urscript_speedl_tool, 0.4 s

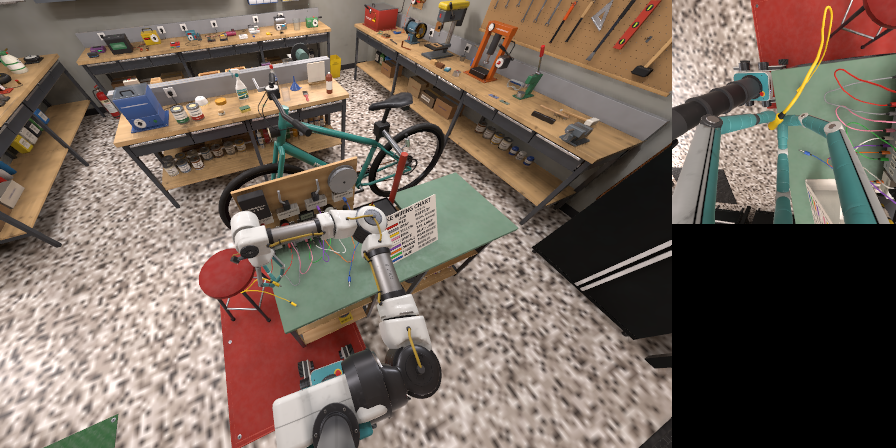R -238 817 336, 10 98 -15, 25 12 96, 5, tips 0 -20 199, 3 1 201, -5 1 200. Base. Camera 1164, 0 80 59, 100 1 0

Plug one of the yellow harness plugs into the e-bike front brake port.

speedl(in_tool([-0.034, 0.075, -0.206, -0.46, 0.14, -1.54]), a=5)
rq_move(227)
set_thumb([0.000, 0.000, 0.000])
set_index([0.000, 0.000, 0.000])
set_middle([0.000, 0.000, 0.000])
set_base([0.000, 0.000, 0.000])
